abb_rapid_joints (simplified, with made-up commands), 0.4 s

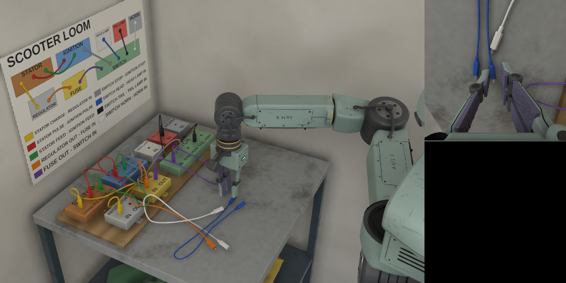R joints 67 106 -86 104 -75 91 -57, 698 -121 43, 0 -4 -100, 100 7 0, 17. Torso joints 579. Base. Camera 67 708 892, 53 -64 -56, -77 -64 -1
MoveAbsJ [67.2,106.2,-86.0,104.1,-74.9,91.1,-56.8], v10, fine, tool0;
g_MoveTo 17.0;
Set_torso [578.9];
Set_base [0.0,0.0,0.0];

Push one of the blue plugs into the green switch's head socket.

MoveAbsJ [67.3,105.6,-85.9,105.6,-75.6,90.8,-59.4], v20, fine, tool0;
Set_base [-0.1,0.0,0.0];
